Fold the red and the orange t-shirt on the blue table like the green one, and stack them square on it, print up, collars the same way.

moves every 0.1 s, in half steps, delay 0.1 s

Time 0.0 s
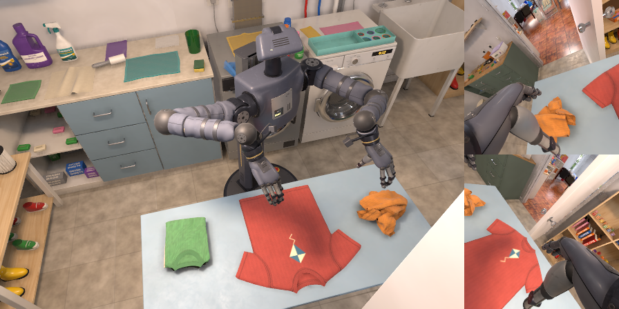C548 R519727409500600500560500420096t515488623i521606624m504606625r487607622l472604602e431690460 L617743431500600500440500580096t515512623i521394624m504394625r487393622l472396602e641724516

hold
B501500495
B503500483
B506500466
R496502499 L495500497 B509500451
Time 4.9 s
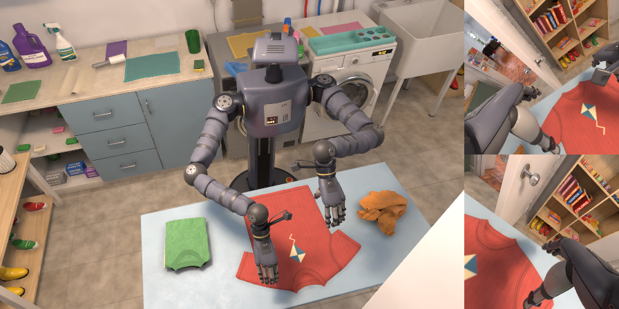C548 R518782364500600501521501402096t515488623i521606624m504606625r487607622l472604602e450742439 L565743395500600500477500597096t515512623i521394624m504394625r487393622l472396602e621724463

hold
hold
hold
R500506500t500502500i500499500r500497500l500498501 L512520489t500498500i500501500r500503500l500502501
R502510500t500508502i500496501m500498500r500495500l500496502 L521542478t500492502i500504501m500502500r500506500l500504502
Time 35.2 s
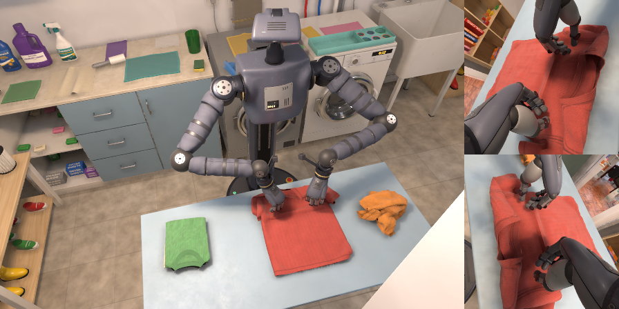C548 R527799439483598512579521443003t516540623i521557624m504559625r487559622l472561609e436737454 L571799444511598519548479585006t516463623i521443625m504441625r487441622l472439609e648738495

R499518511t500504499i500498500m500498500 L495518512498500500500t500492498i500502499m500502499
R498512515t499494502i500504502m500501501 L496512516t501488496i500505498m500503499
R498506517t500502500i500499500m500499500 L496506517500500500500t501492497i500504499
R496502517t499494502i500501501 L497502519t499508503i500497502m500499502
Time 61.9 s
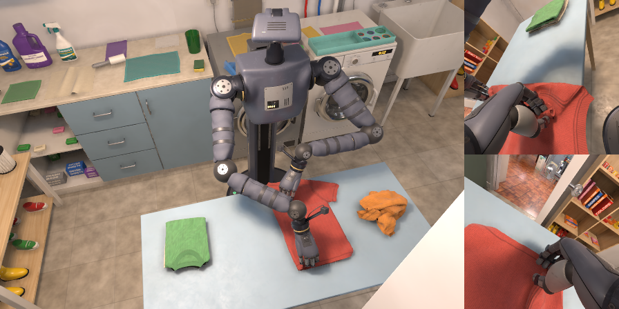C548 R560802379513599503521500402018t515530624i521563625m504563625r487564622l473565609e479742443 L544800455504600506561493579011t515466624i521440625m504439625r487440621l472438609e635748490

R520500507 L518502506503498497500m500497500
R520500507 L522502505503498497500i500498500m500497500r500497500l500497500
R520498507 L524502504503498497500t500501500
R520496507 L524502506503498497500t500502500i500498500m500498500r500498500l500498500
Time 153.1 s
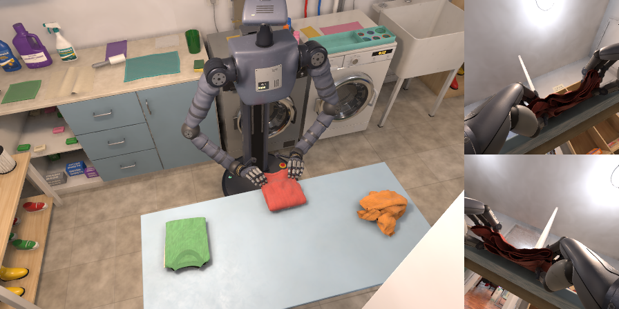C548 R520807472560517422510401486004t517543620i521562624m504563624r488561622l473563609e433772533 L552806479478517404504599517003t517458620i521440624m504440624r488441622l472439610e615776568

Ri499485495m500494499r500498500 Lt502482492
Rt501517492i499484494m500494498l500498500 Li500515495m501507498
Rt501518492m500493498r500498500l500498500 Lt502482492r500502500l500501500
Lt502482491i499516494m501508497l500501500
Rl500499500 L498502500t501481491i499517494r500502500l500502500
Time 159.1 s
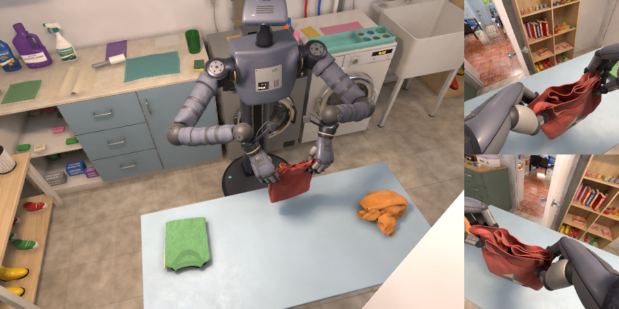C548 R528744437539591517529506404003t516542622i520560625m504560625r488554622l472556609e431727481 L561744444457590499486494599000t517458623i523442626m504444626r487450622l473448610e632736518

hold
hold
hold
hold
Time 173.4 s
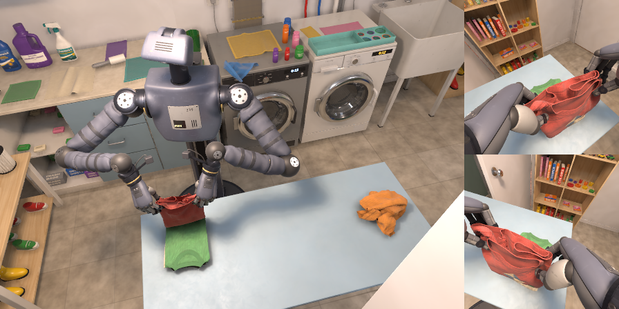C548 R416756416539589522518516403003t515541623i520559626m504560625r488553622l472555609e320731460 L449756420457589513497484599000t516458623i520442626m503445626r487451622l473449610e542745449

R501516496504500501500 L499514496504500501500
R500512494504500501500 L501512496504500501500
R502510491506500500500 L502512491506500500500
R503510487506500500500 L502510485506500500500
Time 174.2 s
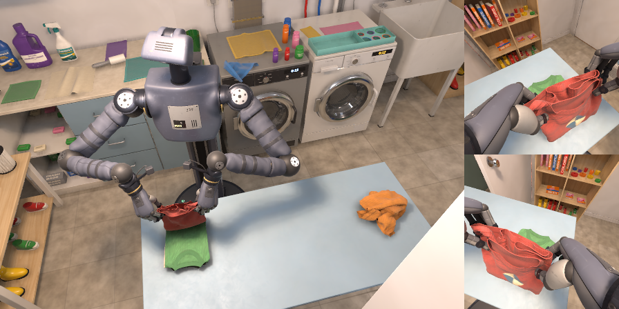C548 R417761411539587530518525405003t515541623i520559626m504560625r488553622l472555609e324733456 L450761415456587521497475597000t516458623i520442626m503445626r487451622l473449610e542746450

R504508468513500503500 L504508468513500501500
R502508468513500503500m500491497 L504510468513500501500
R503510470513500501500e519496477 L505510470513500501500
R503512472513500501500 L503512472513500501500
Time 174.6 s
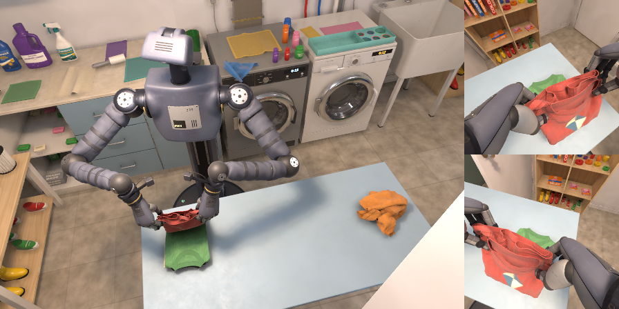C548 R418763404537584540518536408003t515541623i520559626m504559625r488553622l472555609e330733450 L451763407455584531497464593000t516458623i520442626m503445626r487451622l473449610e540745447

R504514474513500501500t504526488i500481493l500499500 L504514474513498501500
R504516474513502501500 L504516474513500501500
R501518473513502501500m501491496r500499500 L504518474513500503500
R504518474513500501500t503527487m501490496 L503518472513500503500
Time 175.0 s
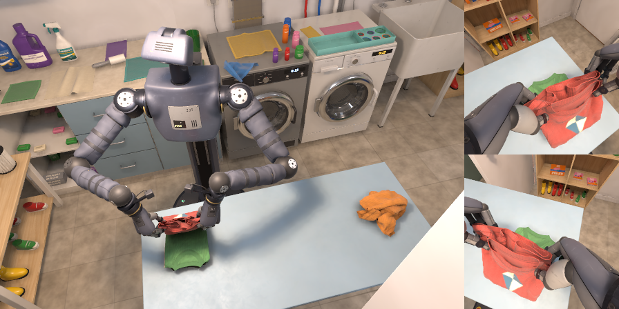C548 R418766399537580547517544412003t516540623i524558626m503559626r488553622l472554609e333734446 L452766403454580538498456590000t516458623i520442626m503445626r487451622l473449610e538745446

R504520474513500503500t503528487l500499500 L504520474513500501500
R504520476513500503500 L504520476513500501500
R502520477511500501500r500499500 L502520477513498501500t503474487
R503520479511500501500t503528486i496481492 L503520479513498501500
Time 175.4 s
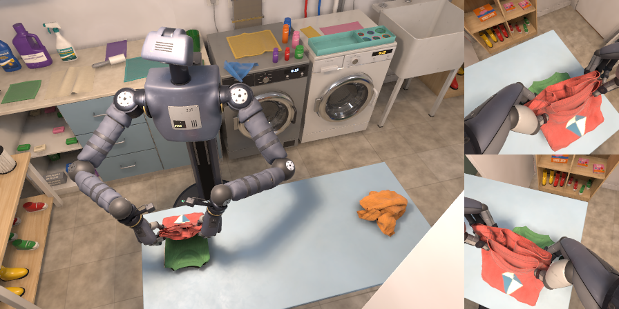C548 R419770394536575555516553417003t516540624i524557626m504559626r488552622l472553609e339734442 L452770397453575546498447585000t516458623i520443626m503445626r487451622l473449610e536746444

R501522479511500501500 L503522481513500501500
R503524481511500501500 L503524481511500501500i500520492
R503524481513500501500 L503524481511500501500
R502524483513500501500m500489495 L501524481511500501500r500501500l500501500
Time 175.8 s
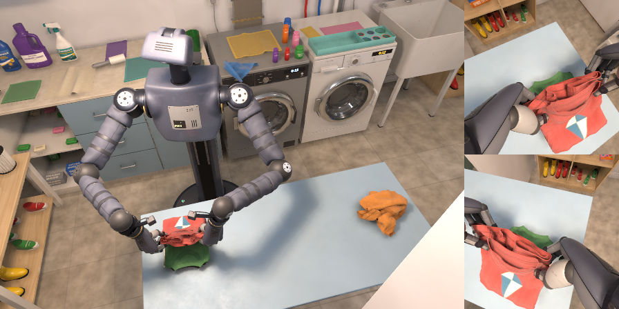C548 R420775389535571561516560422003t516540624i526556626m504560626r488551622l472553609e345735439 L453775393452570552499440580000t517458623i522443626m503445626r487451622l473449610e532746443

R502526483511500501500t503529486 L501526481510500499500m502510495
R502528483509500502500 L502528483510500499500
R502530483511500501500l500499500 L502528485511500501500
R502530485511500501500 L502530485511500501500
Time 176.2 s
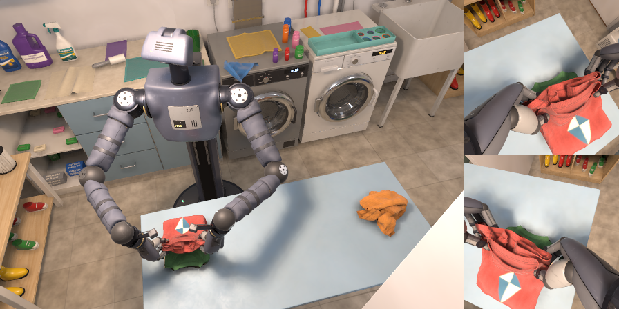C548 R420780386535566567515567427003t516540624i526556626m503560626r488551622l472553609e351736436 L453780389452566558499433574000t518458623i527444626m504445626r487452622l473450610e528746441

R503530487509500502500 L502530485511500501500
R501528487509500502500 L501528489509500502500
R500518492 L500518494504500501500
hold
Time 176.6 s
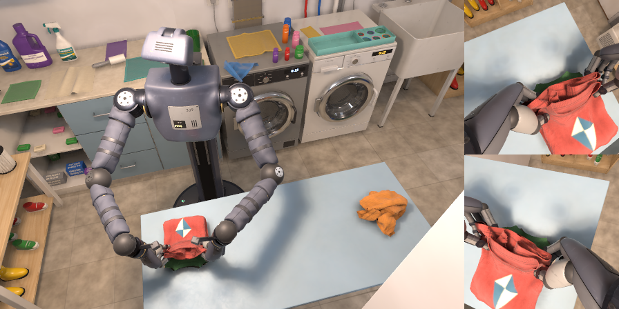C548 R420786383534560572515573433003t516540624i526556626m503559626r488551622l472552609e358737433 L454786386451560563500428569000t518458623i527444626m505445626r487452622l473450610e524747439

hold
hold
hold
hold
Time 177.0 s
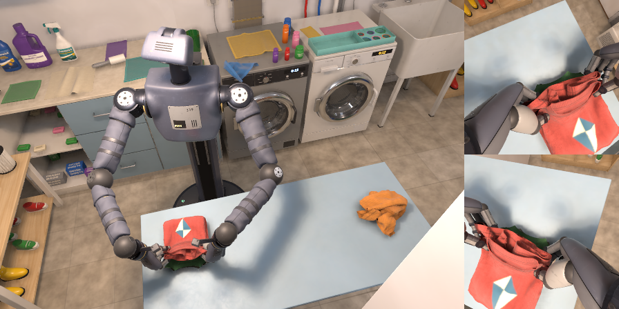C548 R421787382534560572514573433003t516540624i526556626m503559626r488551622l472552609e359737433 L454787386451560563500427569000t518458623i527444626m505445626r487452622l473450610e524747439

hold
hold
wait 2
L500500500502500500500
hold
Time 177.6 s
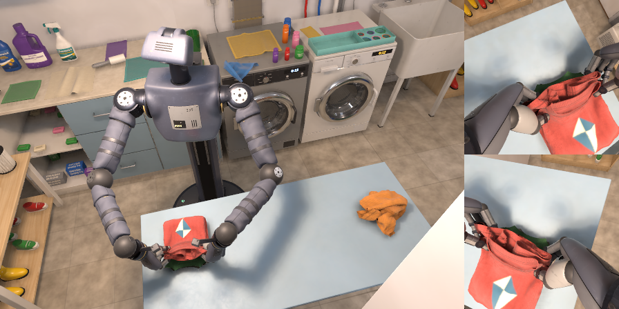C548 R421787382534560572514573433003t516540624i526556626m503559626r488551622l472552609e359737433 L454787386451560564500427568000t518458623i527444626m505445626r487452622l473450610e524747439

hold
hold
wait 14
R499506496506500500500 L499506496504500501500
R500514494513500501500 L500514494511500501500
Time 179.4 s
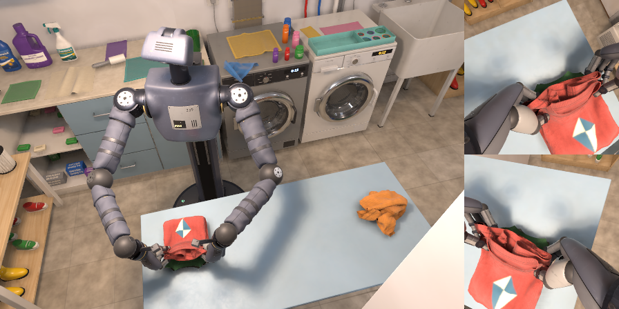C548 R420788382534559573514574434003t516540624i526556626m503559626r488551622l472552609e360737432 L454788386451559565500426567000t518458623i527444626m505445626r487452622l473450610e523747438

R502516491513500501500 L500516492513500501500
R500514492511500501500 L500514492511500501500
R501508496506500500500 L501508496506500500500
R500506500504500501500t502527488i493484494m501491496r500499500 L501506498504500501500
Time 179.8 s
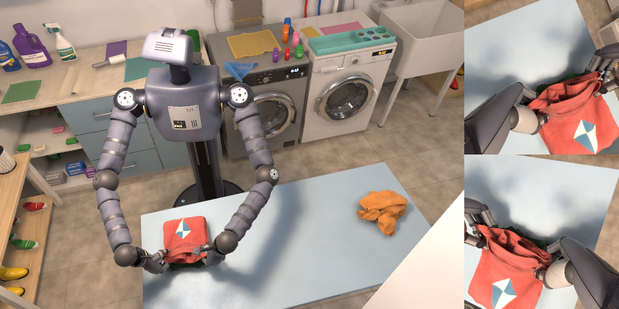C548 R421790381534553578514579440003t516539624i526556626m503558626r488551622l472552609e366736430 L454790384451553569501421561000t518458623i527444626m505445626r487452622l473450610e519746436

Rt503529486i493484493m501490496
Rt503530486i495482493 L500500500t501474487i493518492
R500500500t503522490i499486494m501493497r500502500l500502500 L500498500t500481492i493514495m500507497r500498500l500498500
R498498500t502507497i501495498m501498499r500507500l500506500 L500496502t498495498i494506497m500501498r500493500l500494500
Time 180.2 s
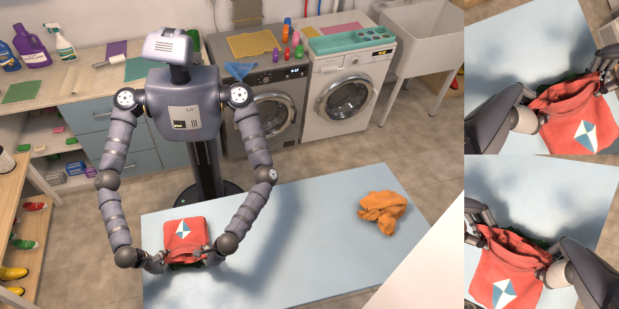C548 R421790381533552578513580441003t514539624i520557626m503557625r488550622l472552609e367735430 L454791384450552569501420561000t518458623i527444626m505445626r487452622l473450610e518746436

R499496502t501495500i501503499m500503500l500509500 L500494502t497508501i496497499m499495500r501492500l500492500
R499494502i501502499m500502499r500507500l500506500 L500494502t498507502i498499499m500496500r500492500
R499494502t500490500i500507499m500507499r500508500l500507500 L500496502t498512501i498492499m500492500r500489500l500494499
R498494500i500505500m500504500 L500494502t499508501i499495500m500496500r500494500l500494500
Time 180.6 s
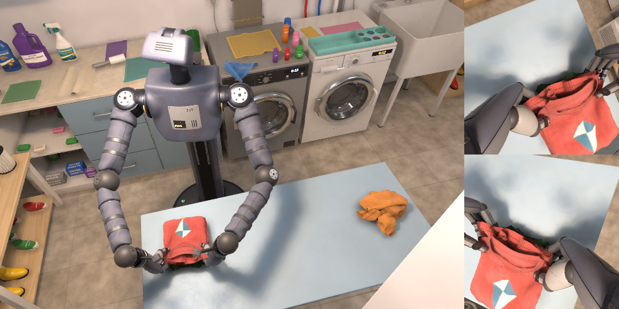C548 R420790381533552578513580441010t515535624i521560625m504560625r488558622l472560609e366735430 L454790385450552569501420561009t515465625i521441625m504441626r488442621l473442610e519746436

R498494500t500492500i500507500m500507500r500508500l500508500 L500494502t500507500i500493500m500493500r500492500l500493500
R498494500m500506501r500506500l501506500 L500494502t500502500i500497500m500497500r500496500l500493500
R499494502i500503500r500505500l501505500 L500496502t500503500i500496500m500496500r500495500l500493500
R498496500t500498500i500502500m500504500r500503500l500504500 L502496501l500495500
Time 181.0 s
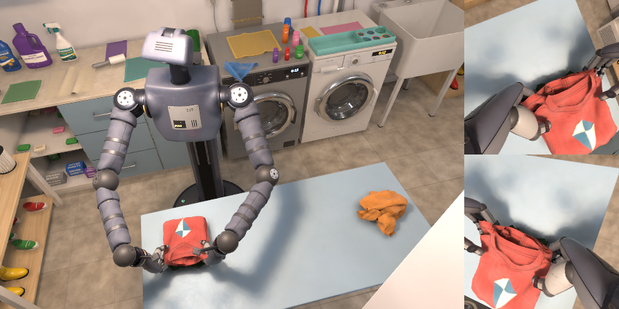C548 R420788381533553578513580441026t515526624i521567625m504567625r488567622l473569609e366735430 L454788385450552569501420561024t515473625i521434625m504434625r488434621l473433609e519746436

R498496500m500502500l500502500 L504496499t500503500i500498500m500497500r500497500l500496500
R498496499i500501500m500502500r500501500l500502500 L504496499i500498500
R495496495r500501500 L507496496
R492496492t500499500i500501500r500501500 L509496496t500501500m500499500r500499500l500499500
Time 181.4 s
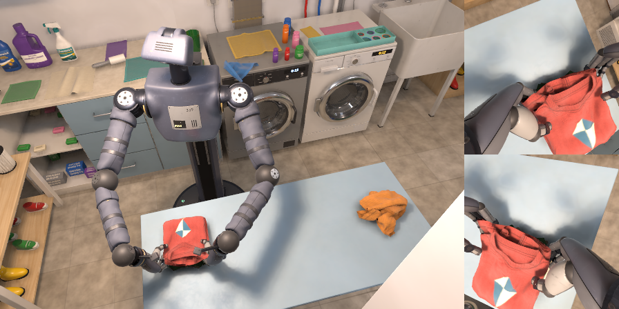C548 R419788381533553578513580441029t515525624i521569625m504570625r488569622l473572609e365735430 L455788385450552569501420561029t515475625i521431625m504431625r488430621l473429609e520745436

R490496492498500499500 L513496495498500499500l500499500
R487496491t500499500i500501500r500501500l500501500 L515496492t501501500i500499500m500499500r500499500l500499500
R485496489496500499500 L516496492496500499500l500499500
R485496489t500499500i500501500m500501500l500501500 L516496492t500501500r500499500l500499500
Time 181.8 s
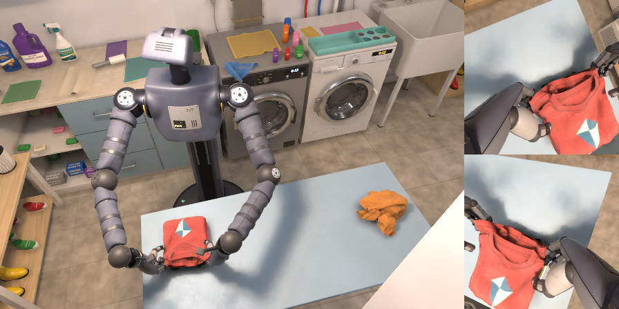C548 R417787379534553578514579440031t515524624i521570625m504570625r488571622l473573609e365734429 L458787383451553569501421561031t515476625i521430625m504430625r488429622l473428609e521745436

R484496487496500501500 L519496493496500501500
R484496487496500501500r500501500 L521494493496500501500t500501500m500499500l500499500
R483496490496500499500 L521496493496500499500
R483496490496500499500 L519496493496500499500
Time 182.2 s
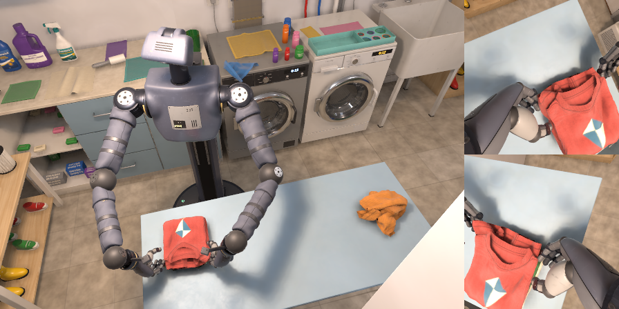C548 R414786376534556576514577438032t515523624i521571625m504571625r488571622l473573609e364733429 L462786382451555567501423564033t515477625i521429625m504429626r487429622l473427609e523744437

R481496490496500499500 L517494496496500499500
R482494492494500500500 L517494496494500500500e519492503
R484494496494500500500 L518494497494500500500
R487494497494500500500 L516494500494500500500
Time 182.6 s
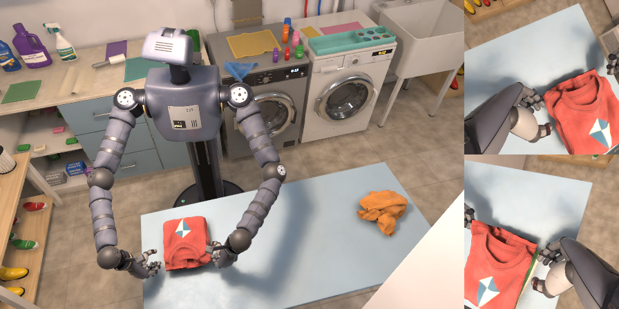C548 R409785374534559573514574434032t515523624i521571625m504571625r488572622l473573609e361732430 L466785380451559564500426567033t515477625i521429625m504429626r487429622l473426609e527743438

R487492499494500500500 L513492503494500500500
R486488502492500500500 L511488503492500500500
R486484503489500499500e464496511 L514484505489500499500
R487482505487500497500 L513482509487500499500
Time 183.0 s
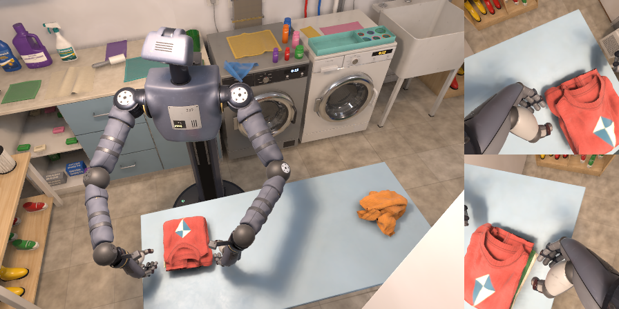C548 R407783374534562570515570430032t515523624i521571625m504571625r488572622l473573609e357732431 L469783380451562561500430571033t515477625i521429625m504429626r487429622l473426609e530743439

R487478507485500498500 L513480511485500498500
R486478510483500498500 L512478514483500498500
R486474512483500498500 L510474514483500498500
R487472514481500499500 L510472516481500499500
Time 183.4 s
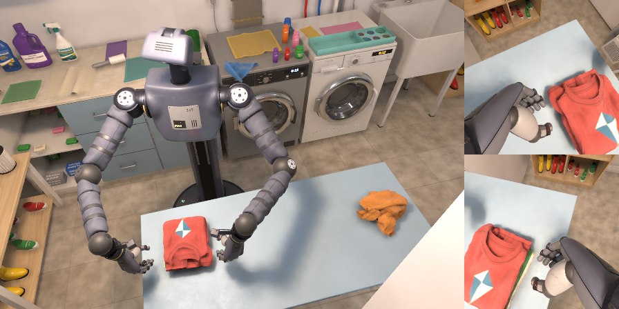C548 R404779375535570562516561423032t515523624i521571625m504571625r488572622l473573609e348732435 L472779383452570553499439579033t515477625i521429625m504429626r487429622l473426609e537743443

R485470514479500497500 L510472516479500499500
R486470516479500497500 L511470518479500497500
R488470518479500497500 L509468520477500498500
R487470516479500497500 L509470520479500499500
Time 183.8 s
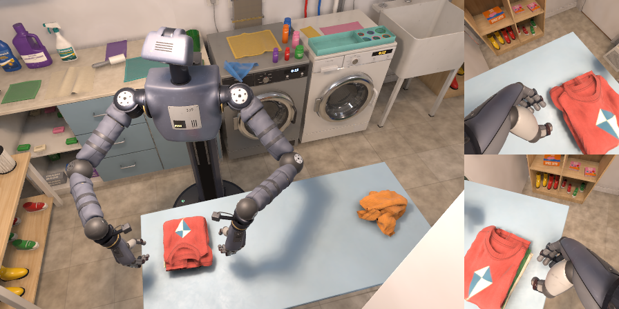C548 R401772378536579549517546413032t515523624i521571625m504571625r488572622l473573609e336732443 L474772386454579540497454589033t515477625i521429625m504429626r487429622l473426609e546742450

R492482510487500497500 L505482513487500499500
R499494504496500499500
hold
hold
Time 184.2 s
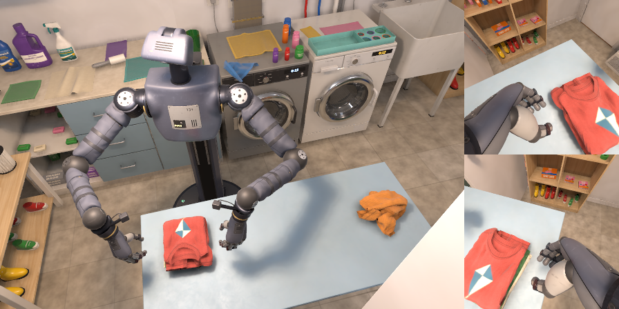C548 R400770380537582544517540410032t515523624i521571625m504571625r488572622l473573609e332732446 L475770388454582535497459591033t515477625i521429625m504429626r487429622l473426609e549741452

hold
L500498500
R498498500
R498498500
